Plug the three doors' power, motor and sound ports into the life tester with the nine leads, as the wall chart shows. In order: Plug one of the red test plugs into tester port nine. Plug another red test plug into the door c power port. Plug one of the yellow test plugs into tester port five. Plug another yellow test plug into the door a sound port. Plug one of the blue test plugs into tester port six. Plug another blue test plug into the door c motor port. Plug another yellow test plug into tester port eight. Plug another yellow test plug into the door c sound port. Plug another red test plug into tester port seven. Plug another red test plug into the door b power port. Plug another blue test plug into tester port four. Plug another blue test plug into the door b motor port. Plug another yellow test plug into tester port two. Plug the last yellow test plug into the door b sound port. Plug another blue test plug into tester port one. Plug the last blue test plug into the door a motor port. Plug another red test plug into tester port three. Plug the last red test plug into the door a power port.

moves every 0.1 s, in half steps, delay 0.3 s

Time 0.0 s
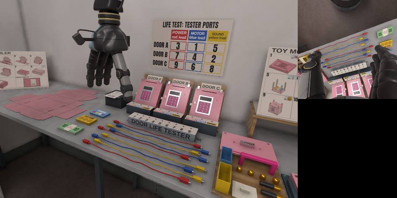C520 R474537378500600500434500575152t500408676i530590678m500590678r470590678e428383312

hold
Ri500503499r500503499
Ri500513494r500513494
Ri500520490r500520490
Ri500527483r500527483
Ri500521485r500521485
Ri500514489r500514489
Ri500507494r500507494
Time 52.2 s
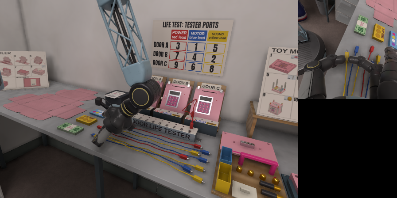C520 R457592391437574523515483597005t500483658i530610668m500511660r470608670e454435383

R484492499498496497500i500493504r500497502
R468486497497492492500
R442476496498486484500t500508496m500487493e418454502
R424468495497480477500t500507496i500498501m500488493r500500499
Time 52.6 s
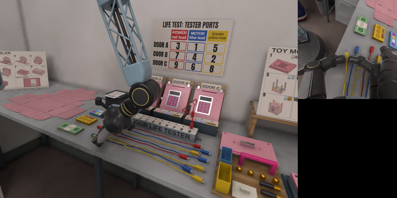C520 R456591391437574522514483598005t500483658i530601674m500511660r470605672e452434383

R415462497497474472500t500508496m500487493r500501499
R419462496497472472500r500499500
R429470499498472471500t500509495m500485491r500496502
R437478503500472470500t500511494m500482489
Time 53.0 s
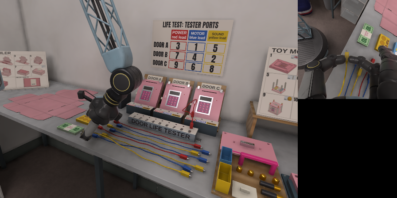C520 R442585391446583512498484599005t500483658i530598675m500511660r470603673e431421382

R448486504503472470500t500512493m500480487r500496502e393462471
R458492504505472471500t500514492m500478486r500497501e404470473
R469494506507472472500t500513492i500499500m500479486r500497501e418476472
R477494510508472471500m500478485r500497501
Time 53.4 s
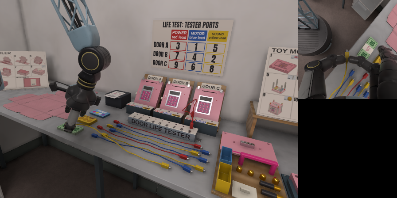C520 R429580391464593504475486596005t500484658i530598676m500511660r470599675e408410376

R488494511509472473500i500499500m500479486r500497501
R497494512512472473500i500498501m500478485
R510496513513474475500i500497501m500479486
R516496515513474475500t500510494m500482489e472490486
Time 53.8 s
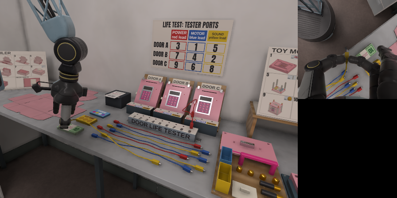C520 R424579393482598504453488587004t500484658i530596676m500511660r470595676e393405370

R526496518515474476500t500512493m500480487e461502492
R533496517516474478500t500514491i500501500m500477484e456512495
R542498519517474480500t500515490m500476483e451522502
R549496521518474481500t500516490m500475483e439538509
